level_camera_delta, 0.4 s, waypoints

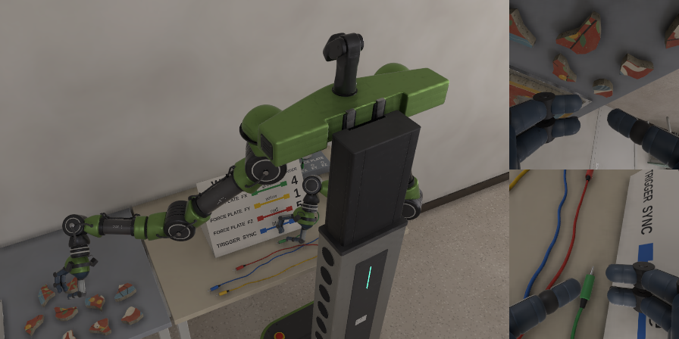R 66 1445 1304, -70 68 -19, -60 -43 67, 22, tips 0 -20 130, 12 19 131, -12 19 131. L -664 1352 981, -46 79 -41, 76 11 -64, 23, tips 0 21 130, 12 -19 131, -12 -19 131. Base. Camera 1487, -2 65 76, 100 3 0

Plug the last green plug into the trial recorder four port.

R508502505500501500501t500500500i500500500m500500500 L500500500500500500499t500500500i500500500m500499500 B500500500
